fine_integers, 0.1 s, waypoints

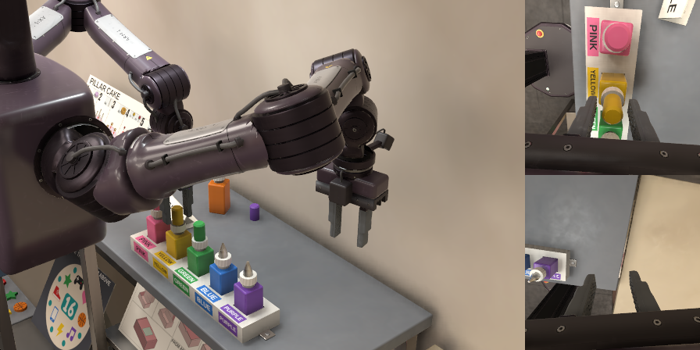R 466 -321 247, 0 0 -100, 23 -97 0, 42. L 383 91 130, 0 0 -100, 100 -4 0, 39. Base. Camera -328 -1072 920, 56 69 -46, 78 -63 0
46581,-32131,24714,31197,3690,-41,4214,38335,9059,13023,-22650,-21751,-46,3936,0,0,0

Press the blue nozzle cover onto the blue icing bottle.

46551,-32110,24726,31193,3634,-1,4214,38361,9046,12975,-22659,-21733,-73,3936,-5,-12,0
